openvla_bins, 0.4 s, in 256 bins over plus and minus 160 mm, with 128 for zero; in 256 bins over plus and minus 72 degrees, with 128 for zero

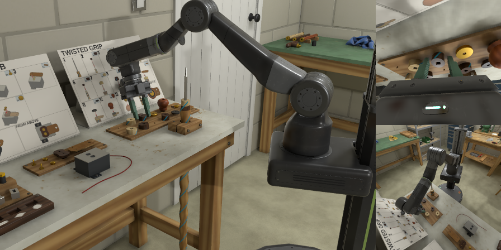R -173 -37 1614, 25 97 3, 78 -22 58, 43. Base. Camera 600, 2 -93 -37

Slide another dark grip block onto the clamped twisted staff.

128 128 128 128 128 128 47 128 128 128
